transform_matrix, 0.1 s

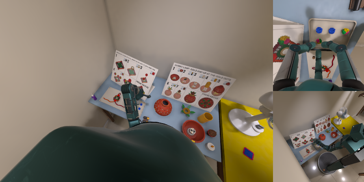R 400 201 809, 0 0 -100, -93 38 0, 20, tips 0 -18 152, 16 9 152, -15 9 153. Base. Camera 92 34 1487, 48 27 -84, 48 -87 0
matrix: -0.377 -0.926 0.004 0.400 -0.926 0.377 -0.002 0.201 0.000 -0.004 -1.000 0.809; gripper: 0.020; thumb: 0.000 -0.018 0.152; index: 0.016 0.009 0.152; middle: -0.015 0.009 0.153
base: 0.000 0.000 0.000

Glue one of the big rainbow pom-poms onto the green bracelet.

matrix: -0.385 -0.923 -0.003 0.399 -0.923 0.385 -0.005 0.200 0.006 0.001 -1.000 0.790
